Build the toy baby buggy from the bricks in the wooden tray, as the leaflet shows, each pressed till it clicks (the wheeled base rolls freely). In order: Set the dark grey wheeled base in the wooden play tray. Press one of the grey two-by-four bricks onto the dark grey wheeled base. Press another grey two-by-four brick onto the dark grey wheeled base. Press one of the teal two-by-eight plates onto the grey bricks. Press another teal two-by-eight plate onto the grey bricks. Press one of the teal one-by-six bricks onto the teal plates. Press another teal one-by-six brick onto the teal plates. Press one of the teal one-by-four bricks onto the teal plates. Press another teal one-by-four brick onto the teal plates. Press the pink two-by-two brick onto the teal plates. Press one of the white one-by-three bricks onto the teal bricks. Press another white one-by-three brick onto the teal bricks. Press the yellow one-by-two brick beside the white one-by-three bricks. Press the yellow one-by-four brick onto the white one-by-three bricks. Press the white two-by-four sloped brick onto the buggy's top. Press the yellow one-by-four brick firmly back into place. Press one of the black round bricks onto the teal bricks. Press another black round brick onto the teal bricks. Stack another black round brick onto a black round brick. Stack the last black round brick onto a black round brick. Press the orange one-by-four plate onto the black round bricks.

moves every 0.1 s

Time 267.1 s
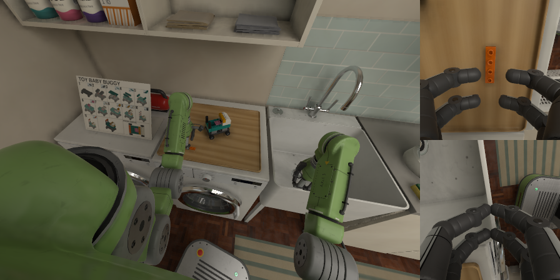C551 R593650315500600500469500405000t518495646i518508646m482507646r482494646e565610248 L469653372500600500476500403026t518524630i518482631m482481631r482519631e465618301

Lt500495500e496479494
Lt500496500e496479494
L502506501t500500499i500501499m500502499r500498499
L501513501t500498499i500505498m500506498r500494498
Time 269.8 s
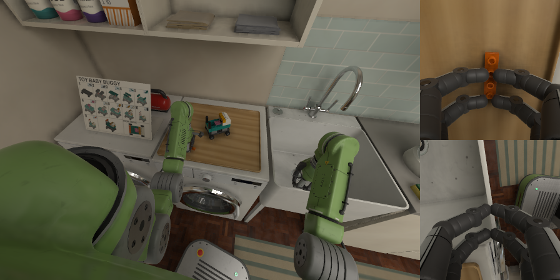C551 R593650315500600500469500405000t518495646i518508646m482507646r482494646e565610248 L469664372500600500475500403004t518510630i518491631m482490631r482510631e465623299

L503473502500502500500
L511459511500510500500
L520453520500520500500
L530453531500530500500
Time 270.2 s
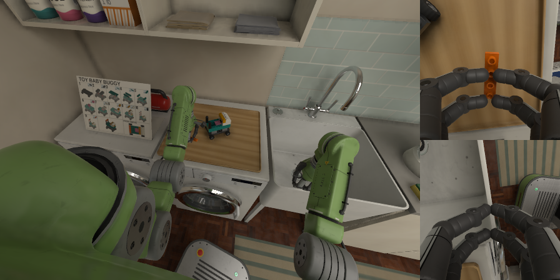C551 R593650315500600500469500405000t518495646i518508646m482507646r482494646e565610248 L474646378500600500457500410004t518510630i518491631m482490631r482510631e467612305

L537459537500536501500
L540464541500540501500
L540469541500540500500
L535479535501536499500
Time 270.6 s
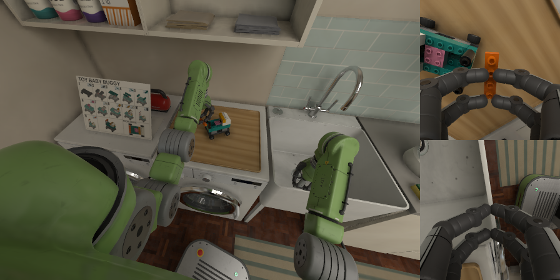C551 R593650315500600500469500405000t518495646i518508646m482507646r482494646e564610248 L490631393499600499416499446004t518510630i518491631m482490631r482510631e475593320

L528490528501529500500
Rr500503498 L517503517501517500500
L508509508
L502509503501501499500
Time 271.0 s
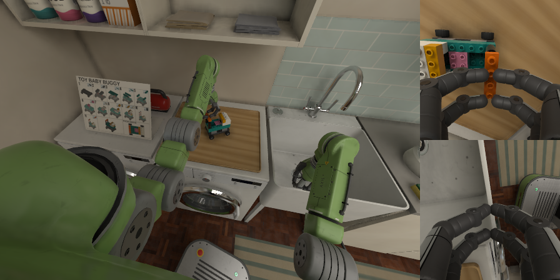C551 R593650315500600500469500405000t518495646i518508646m482507646r482493645e564610248 L496632399499600500406499465004t518510630i518491631m482490631r482510631e479588327

Rr500503499
hold
L502502501
hold
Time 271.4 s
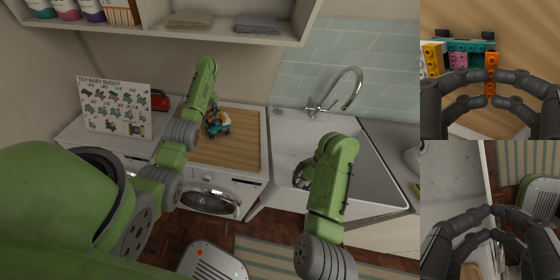C551 R593650315500600500469500405000t518495646i518508646m482506646r482493646e565610248 L496632399500600500406500465004t518510630i518491631m482490631r482510631e479589327

hold
L502504501500500501500
L502507500
L502508500
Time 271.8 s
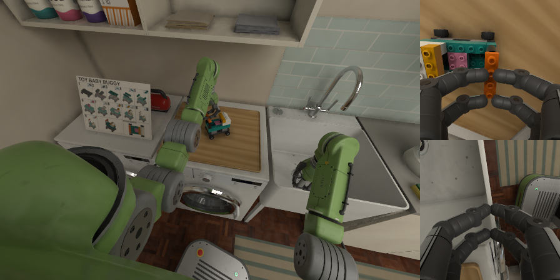C551 R593650315500600500469500405000t518495646i518508646m482507646r482493646e564610248 L496634399499600500406499466004t518510630i518491631m482490631r482510631e479589327

Rr500504499 L501507501
L501505501
hold
Ri500496498 Lt500494497r500487492
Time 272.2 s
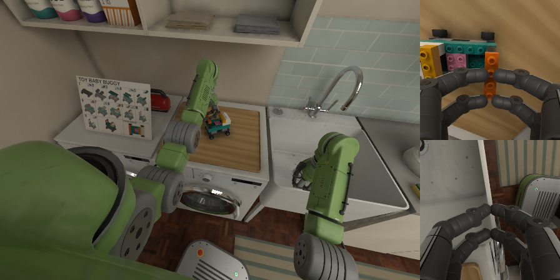C551 R593650315500600500469500405000t518495646i518508646m482507646r482494646e565610248 L496635399499600501406499465004t518510630i518491631m482490631r482510631e479590327

hold
hold
L502504501
L502506501
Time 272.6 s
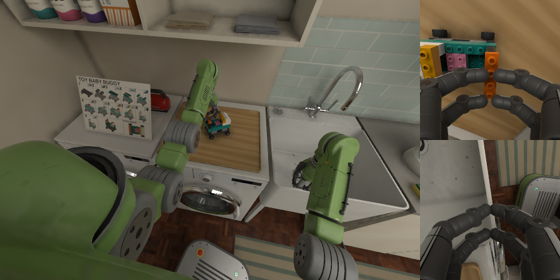C551 R593650315500600500469500405000t518495646i518508646m482507646r482494646e565610248 L496635399499600501406499465004t518510631i518491631m482490631r482510631e479590327

L502508501
L502508501
hold
hold
